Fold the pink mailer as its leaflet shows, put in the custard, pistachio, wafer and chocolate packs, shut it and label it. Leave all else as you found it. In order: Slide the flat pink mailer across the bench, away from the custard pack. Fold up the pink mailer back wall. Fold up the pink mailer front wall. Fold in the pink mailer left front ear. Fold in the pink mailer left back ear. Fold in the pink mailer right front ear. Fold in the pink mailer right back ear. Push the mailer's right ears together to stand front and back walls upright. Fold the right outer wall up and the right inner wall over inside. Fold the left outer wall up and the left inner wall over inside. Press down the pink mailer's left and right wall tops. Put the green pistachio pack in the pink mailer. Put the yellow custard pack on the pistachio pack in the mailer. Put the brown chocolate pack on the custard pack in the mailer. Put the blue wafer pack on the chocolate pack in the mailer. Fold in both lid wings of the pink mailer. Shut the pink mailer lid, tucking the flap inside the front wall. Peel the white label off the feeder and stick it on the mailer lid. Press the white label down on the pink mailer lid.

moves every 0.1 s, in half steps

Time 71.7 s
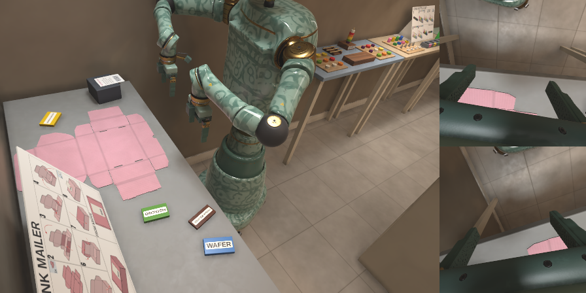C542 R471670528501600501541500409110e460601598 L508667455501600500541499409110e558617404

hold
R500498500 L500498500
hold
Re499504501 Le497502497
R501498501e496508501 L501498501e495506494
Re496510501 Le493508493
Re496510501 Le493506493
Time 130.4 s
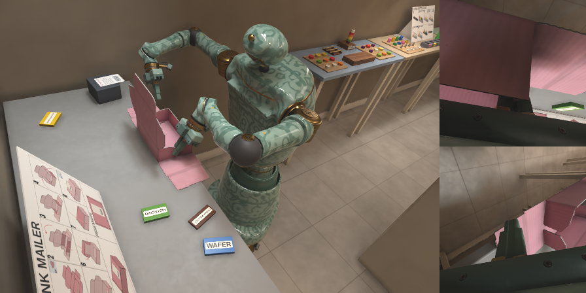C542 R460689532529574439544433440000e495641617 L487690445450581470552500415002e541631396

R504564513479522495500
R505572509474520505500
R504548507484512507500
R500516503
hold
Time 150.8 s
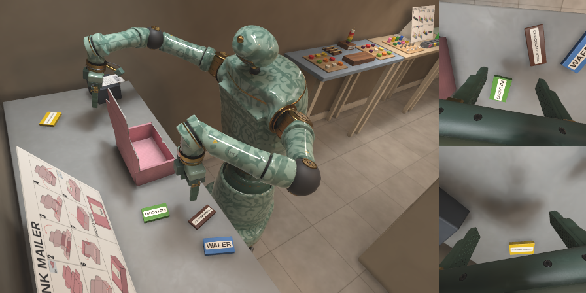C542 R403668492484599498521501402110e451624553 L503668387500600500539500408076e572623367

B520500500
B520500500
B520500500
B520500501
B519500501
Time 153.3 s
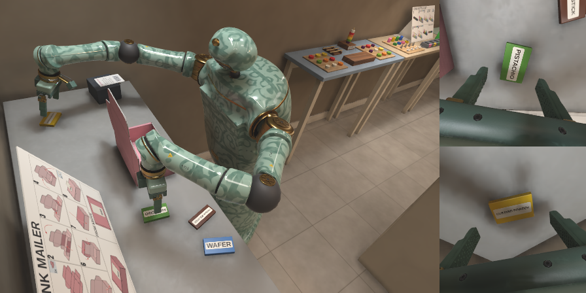C542 R360679485477597500503500400110e431631530 L480679382500600500535500406076e547628356

hold
L501498501
hold
hold
R494524500500500500497 L503526497500498500497
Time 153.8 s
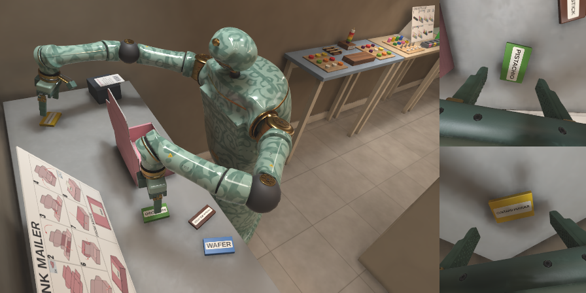C542 R360679485476597499503500400110e431631530 L480679382500600500535500406073e547628356

R490552501 L504554496
R489566500 L502566496
R489560500500500500492 L502560496500500500491
R494544500 L503542500
R499524501 L503524500
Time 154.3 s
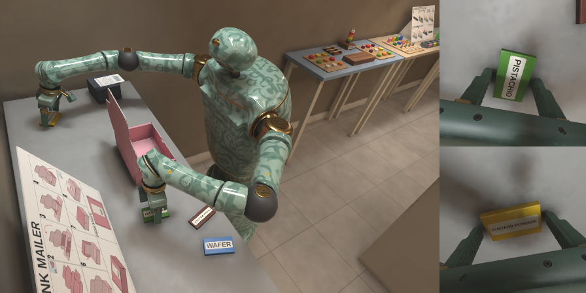C542 R358694485476597499503500400099e430639527 L480694381500600500536500407064e548636355

R501510501 L501510501
L500502500
R500498500
R500498500499502501484 L501500501500500500484
L501500501
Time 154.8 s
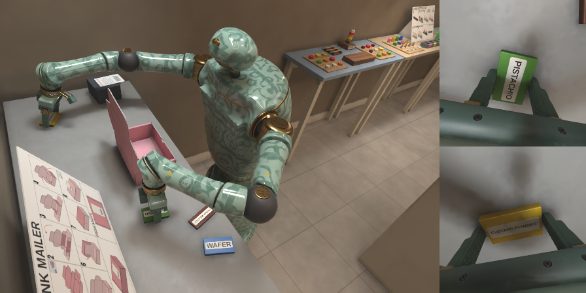C542 R357695485476597499502500400085e430640527 L480695381500600500536500407049e548637355

R501500501500500500500
hold
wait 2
R501496501 L501496501
R501480501 L501480501
R504458502 L501458501
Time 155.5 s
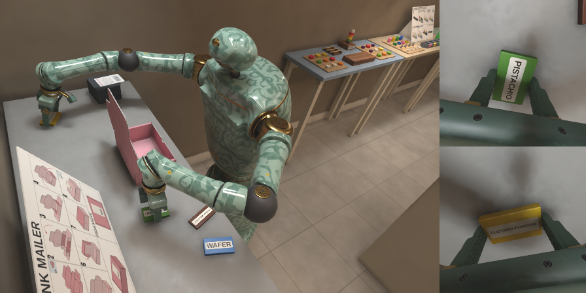C542 R357693485476597499503500400084e430639527 L480694381500600500536500407049e548636355

R518436502 L507436510
R537424504e503454541 L512422524500498500500
R559434508500494500500 L520428545500494500500
R579450511500490500500 L523442563500488500500
R593466512500488500500 L517458583501484499500
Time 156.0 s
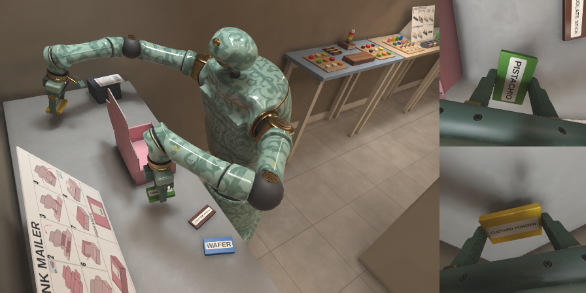C542 R369677487475597498507500400084e431629541 L484676390500600500541500409049e548624357

R600476511501486499500 L504468592501486499500
R606480511500486497500 L485476596500490500500
R607480510500486497500 L467482596500492500500
R606480505500482497500 L451488592
R606478500501478499500 L443494589503498500500e417492555
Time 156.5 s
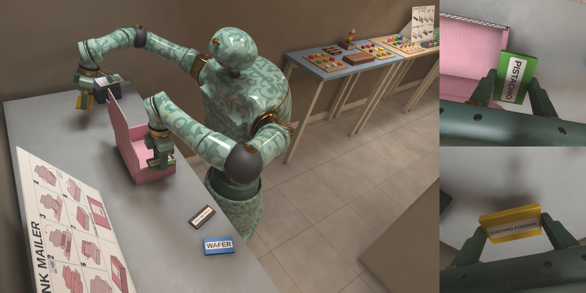C542 R397671489475597495520500402084e436626558 L478670415500600499549499413049e532614368

R608478495501474499500 L440496588503498500500
R608478493501472499500 L437498588501498501500
R605478490500474497500 L437496588501498501500
R600482484500476497500 L443498580
R592488467500480497500 L464500550
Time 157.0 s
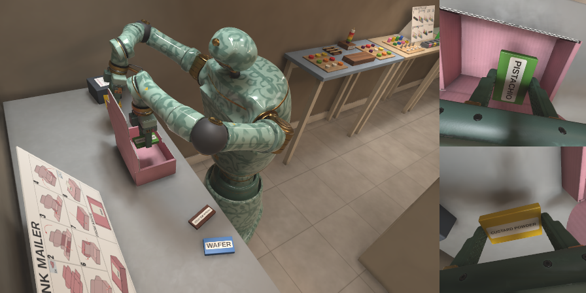C542 R424665486477597489543500410084e439621563 L462669438501600500551499414049e512612387

R579494456500486497500 L487500518
R549498468501492499500
hold
R503500500
hold
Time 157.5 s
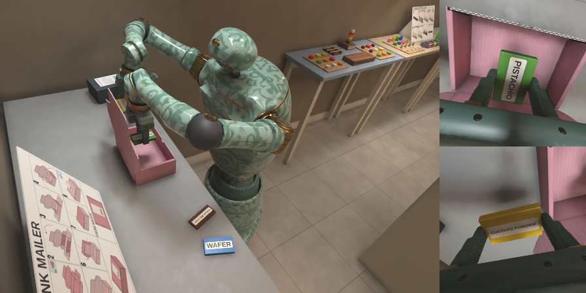C542 R435664480479597489549500413084e438618557 L460669440500600500551500414049e511612389

L501506499
R504498493 L502544496
R508500488 L500584494500498500500
R509502486 L499602496e485566487
R509502486 L500596497e486570488
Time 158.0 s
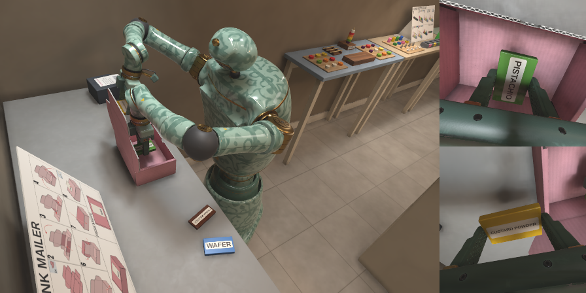C542 R436665477479597489549500413084e437617555 L460685439500600500551500414049e509622387

R510500488 L503564500e492546494
R509500486 L501532499
R509500486
R512500486 L501500501499500501515
R512500486
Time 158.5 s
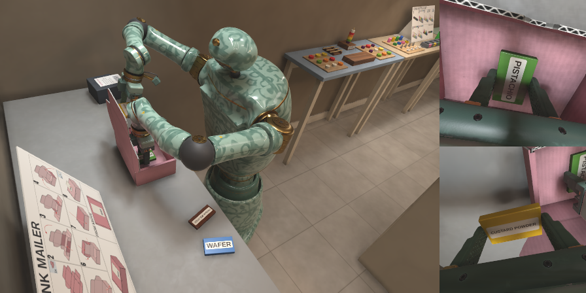C542 R439665473479597489549500413084e436616550 L460694439500600500551500414055e507628386

R510500488 L500492500500500500500
R509500486 L501456499
R509500486 L506418497
R510500488 L515410489
R510500488 L526422478500498500500
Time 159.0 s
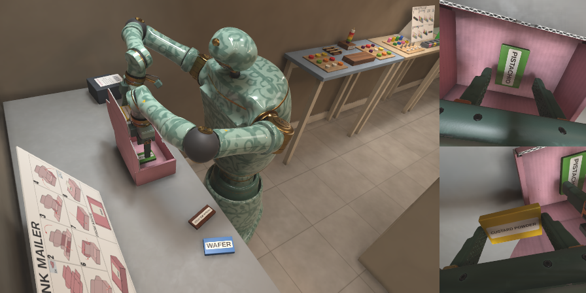C542 R441666470479597489549500413084e436614546 L461681438500600500551500414064e510619386

R509502486 L542446460500496500500
R512502486500498500500 L556466443500492500500
R512500486 L568480432500492500500
R509500486 L573488426499492499503
R509500486 L576496424500490497500e584508435
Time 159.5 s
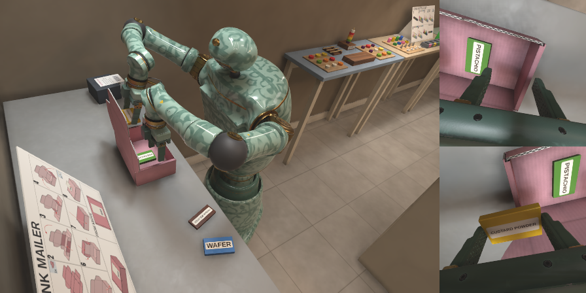C542 R443666466479597488550500413084e435614542 L476671423499600500556501417066e528612372

R510500488 L574500423500486497500
R510500488 L574508421499484499500
R510500488 L572512422499484499500
R510500488 L572514422499482499500
R509500486 L572514422499482499500
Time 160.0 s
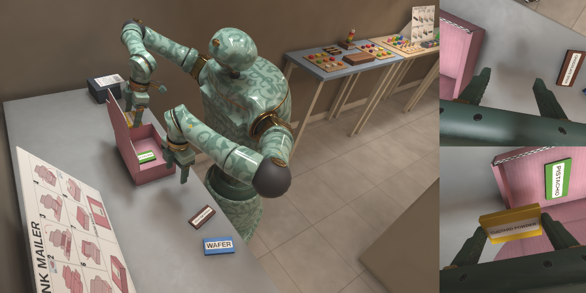C542 R446667462479597488549500413084e436613537 L496673402499600500568501426067e553617358

R509500486 L575516422499486499500
R510500488 L575518422499490499500
R510502488500498500500 L576522424499492499500
R510502488 L570520432500494497500
R509500486 L545512458
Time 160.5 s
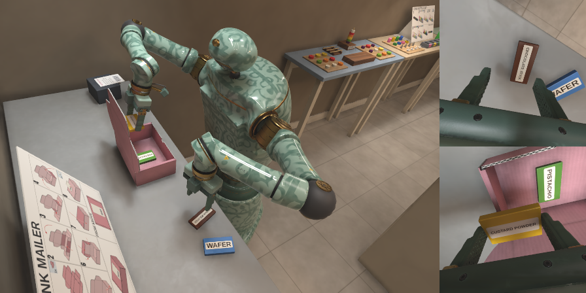C542 R448667458479597488550501414084e436612533 L515678382499600501574501433067e582627353

R509500486 L518506484499498499500
R509502489
R509502489
R510500485
R510500485
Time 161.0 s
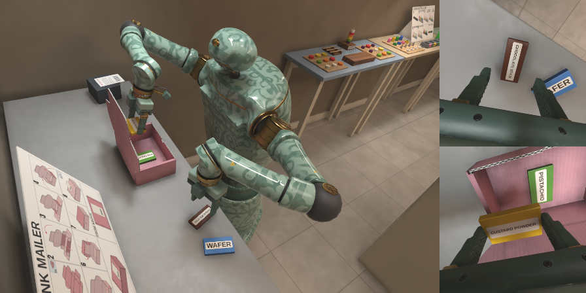C542 R450668454479597488550501414084e436611528 L517679380500600500575500434067e584629354

R510500488
R509502489
R509500486
R509500486
R509500486
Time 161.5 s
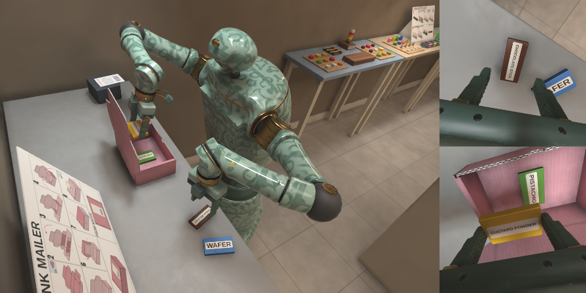C542 R453668451479597488550501414084e437610524 L517679380500600500575500434067e584629353

R509502486
R510502488
R509500489
R509500486
R509500486
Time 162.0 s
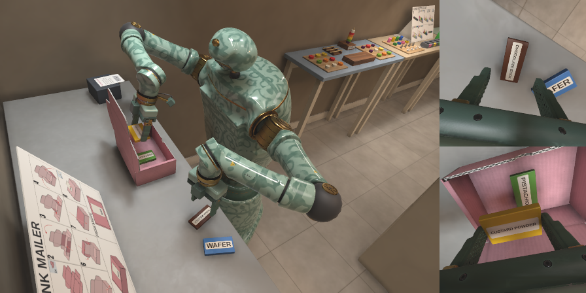C542 R455669447479597488550501414084e438610519 L517679380500600500575500434067e584629353

R509502486
R509502486500498500500
R509500486
R509500486
R510500488
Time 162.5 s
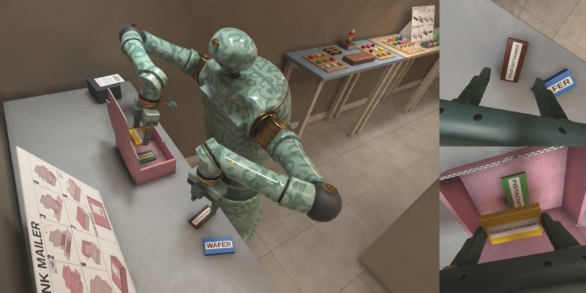C542 R457669443479597488551501414084e439610515 L517679380500600500575500434067e584629353

R509502489
R509500486
R508500488
R506500492
hold
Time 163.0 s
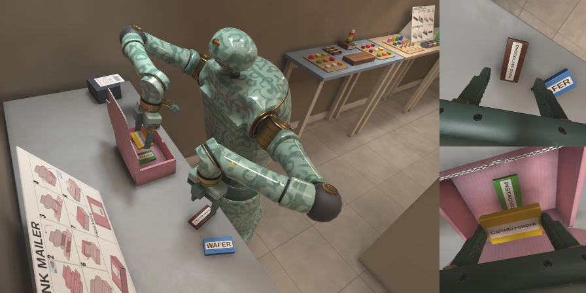C542 R459670439479597488551501414084e440609511 L517679380500600500575500434067e584629353

hold
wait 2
R500498503
hold
R500498503
hold
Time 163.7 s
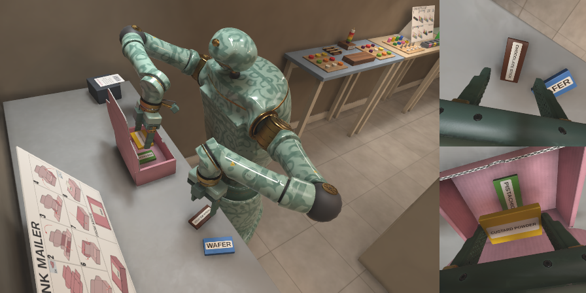C542 R459670440479597488551501414084e440609511 L517679380500600500575500434067e584629353

hold
R500536503 L503526503500500500495
R500574506 L504554504500498500500
R498592504 L504566504
R500584503 L503562503500500500492
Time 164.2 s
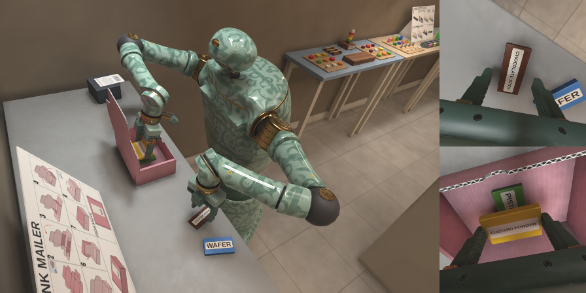C542 R459685440479597489551501414084e437617510 L518690381500600500575500434054e584632353

R501556501e487544495 L503544503
R501526501 L501524501
L501510501
hold
L500500500
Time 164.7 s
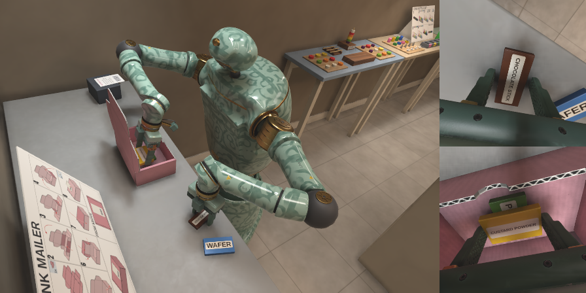C542 R459691440479597488551500414084e436623509 L518695381500600500575500434054e584635353

R501502501500500500500 L500500500499500501484
hold
L500500500500500500500
L500500500500500500497
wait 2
R501502501501500499515
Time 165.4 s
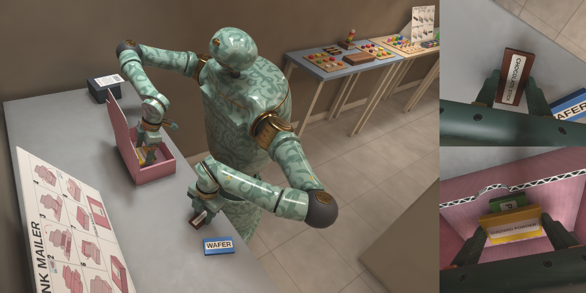C542 R459691440479597488551500414084e436623509 L518695381500600500575500434039e584635353

hold
hold
R500500500
R500492500 L500496500
R500458503 L500480500
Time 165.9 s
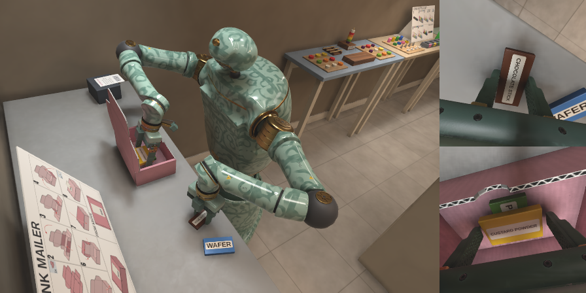C542 R459691440479597488551501414099e436623509 L518695381500600500575500434039e584635353

R496422507499498501500 L500460503
R488414519499492501500 L492436512
R478430532500484503490 L482424522500502500500
R464452547501476504500 L463434537501508499500
R451464559500468506493 L447450552501516499500
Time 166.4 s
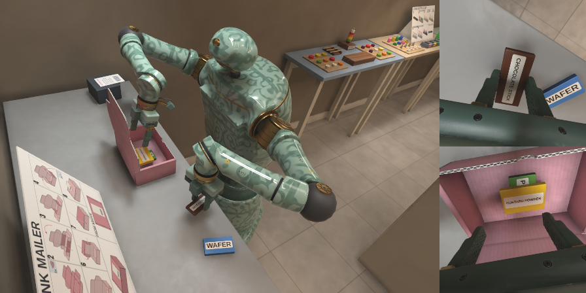C542 R454672447479597485561501421089e436613521 L514679385500600500574500432039e578627353

R447474566500466506500 L434466564500518500500
R447476569501466507494 L428476572500518500500
R445476570501464507500 L425480578501518501500
R445478567501464507494 L425482578501516501500
R447478560501464507500 L425484578501516501500
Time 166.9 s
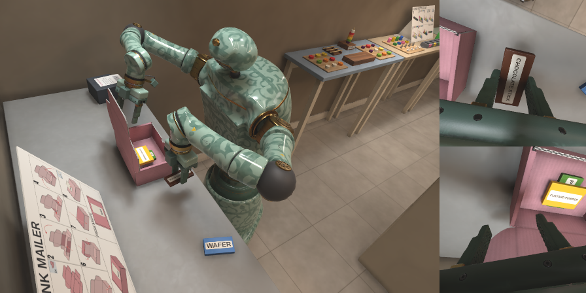C542 R439666465479595477583505445070e434621548 L494673404500600500562500421039e550616358

R447480552501464507500 L425486581501514501500
R446480536501464507500 L425490581501512501500
R450482522501464507500 L426492577501508501500
R450484511501464507500 L426494577
R450484505500464508500 L425496578501504501500
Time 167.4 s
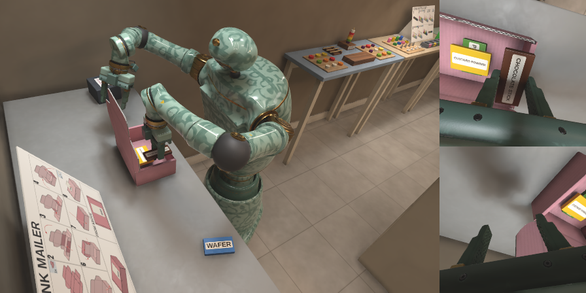C542 R425661474483594471597511477070e436628560 L474670425501600500554500416039e525611374

R453486503500466508500 L425498578501506501500
R453484500501466507500 L431498573
R449484493500464506500 L457498545500502503500
R448486483498464507500
R446488468500464508500 L499500499
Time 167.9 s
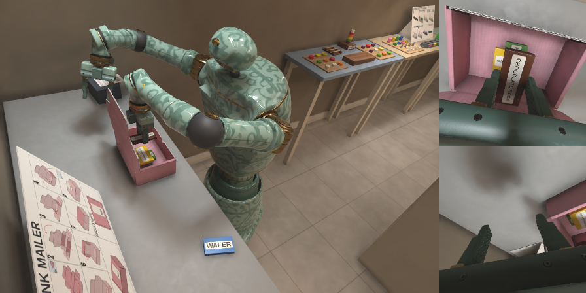C542 R410657473488593466598516510070e434631557 L460670440500600500551500414039e512611389

R442488458500464508500
R437488452500464508500
R438490448500466508500
R438488445500464508500
R444490448500466508500
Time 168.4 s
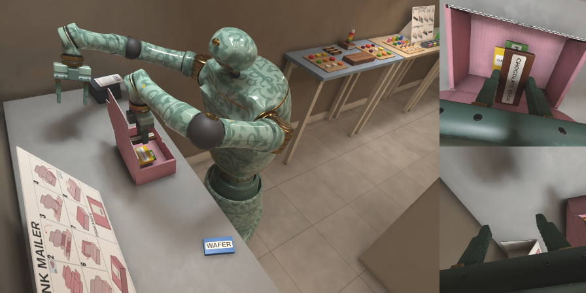C542 R393654461495593463588522542070e431632538 L460670440500600500551500414039e512611389

R464494468500480506500
hold
hold
hold
hold
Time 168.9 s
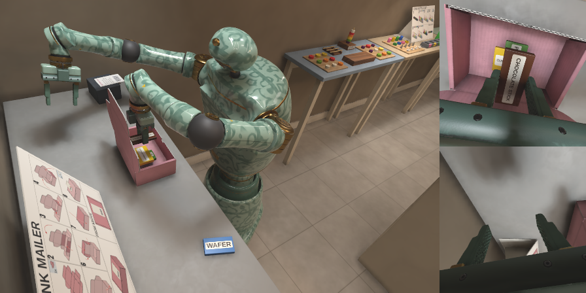C542 R389654457496592462584524550070e431631531 L460670440500600500551500414039e512611389

hold
R501498499
hold
hold
hold
L501530499e492526494
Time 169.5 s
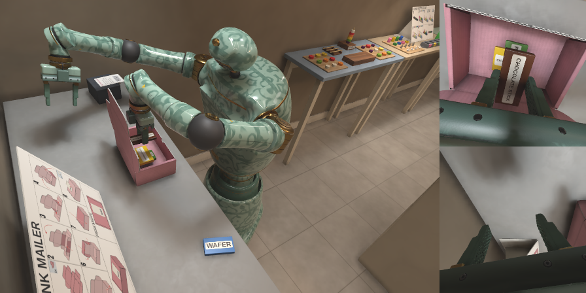C542 R389654456496592462584524550070e431631530 L460670439500600500551500414039e512611389

L501564499
L501578499
L500572500
L500550500
L501524501
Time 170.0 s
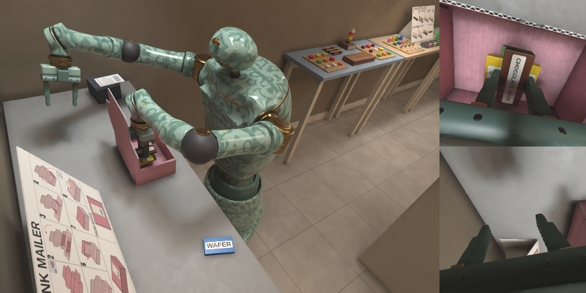C542 R389654456496592462584524550070e431631530 L460687439500600500551500414039e509623386

L503508500
L503502500500500500514
hold
hold
hold
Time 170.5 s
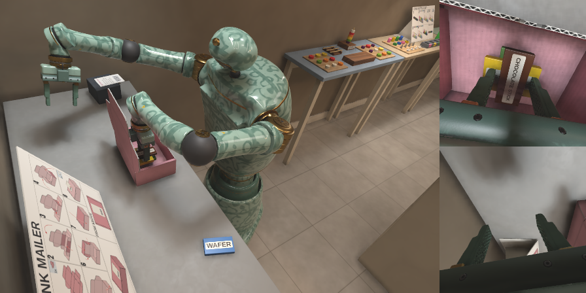C542 R389654456496592462584524550070e431631530 L460688439500600500551500414053e509624386

L500492500
L504460496
L512430489500502500506
L525428477500508500500
L538444462500514500509
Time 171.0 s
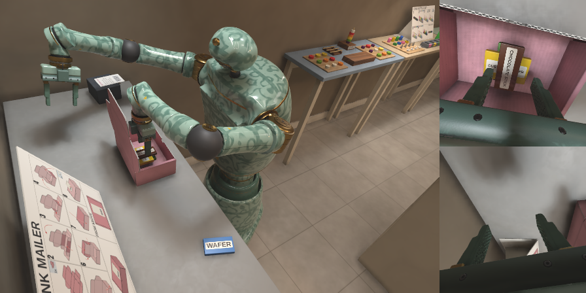C542 R389654456496592462584524550070e431631530 L463677436500600500549501413059e513616384

L552464441499520499500
L562480429499524499508
L568490426500524500500e572512433
L569496422500524500500e576522435
L569500419499516499500e583522439
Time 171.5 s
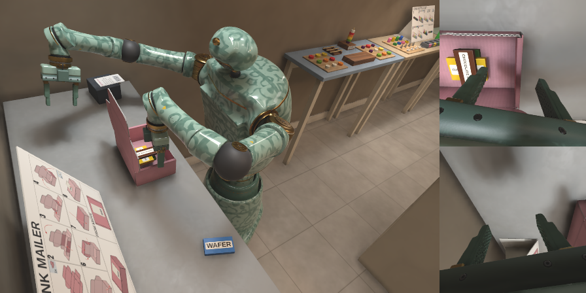C542 R389654456496592462584524550070e431631530 L479671418499600501530501405076e531617367

L569504419499508499500
L569506419499504499500
L569510419499504499500
L568512418499504499500
L567512416499504499500
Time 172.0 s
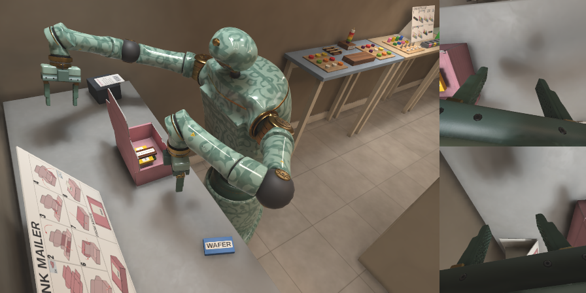C542 R389654456496592462584524550070e431631530 L497673396499600501524501403076e556623355

L568510418
L568510418499504499500
L567512419
L569512419499504499500
L569512419499508499500
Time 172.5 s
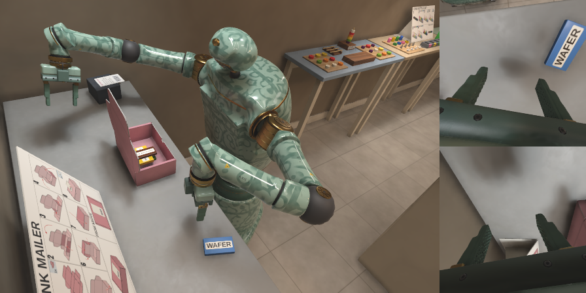C542 R389654456496592462584524550070e431631530 L514676374499600501521501402076e583632353

L569512419499510499500
L569512419497508497500
L565510426497508497500
L541508453499506499500
L516504482
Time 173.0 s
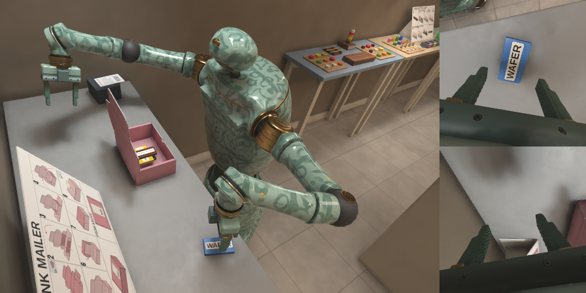C542 R389654456496592462584524550070e431631530 L530679356500600501513501401076e601638357

hold
R501500501
hold
L501504501500500500496
L501526504
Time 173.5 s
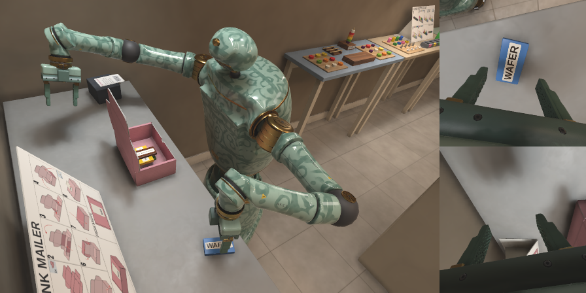C542 R389654456496592462584524550070e431631530 L530679355500600500513500401073e601638357

L503550506
L504562504
L503562503499498501492
L501544501
L501524501
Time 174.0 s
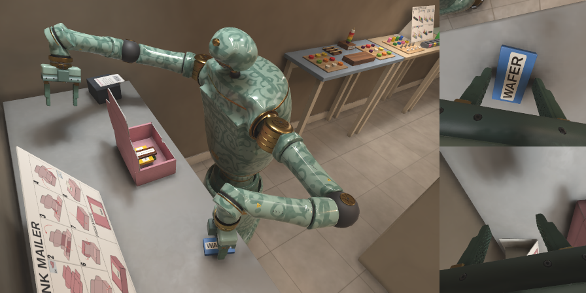C542 R389654456496592462584524550070e431631530 L531694356500600500514500401064e603641358

L501510501
hold
hold
L500500500500500500484
hold
